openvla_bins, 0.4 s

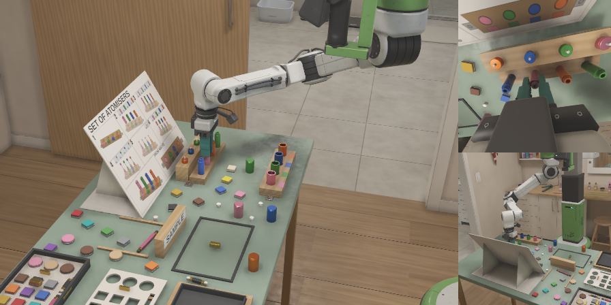R -70 -5 1908, -2 87 49, 26 -47 84, 19. Base. Camera 1804, 2 -87 -49

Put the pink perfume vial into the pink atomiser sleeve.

128 121 124 128 128 128 0 128 128 128
